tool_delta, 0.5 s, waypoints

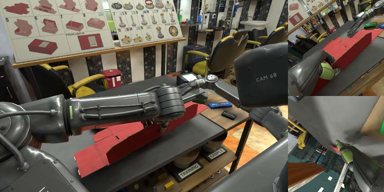R 126 382 824, -89 -46 4, -46 88 -10, 28, tips 55 104 74, 27 141 100, 5 153 102, -17 142 101, -40 123 85. L 45 371 437, 10 98 15, 34 10 -93, 0, tips 16 -40 123, 21 -53 125, 5 -50 123, -12 -47 121, -27 -50 108. Base. Camera 1366, -2 49 87, 100 3 0

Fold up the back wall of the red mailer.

R500500499500500500499t500500500i500502497m500500500r500503496l500501500 L501495460495510502500t497475488i499515494m500506496r500502499l501500501
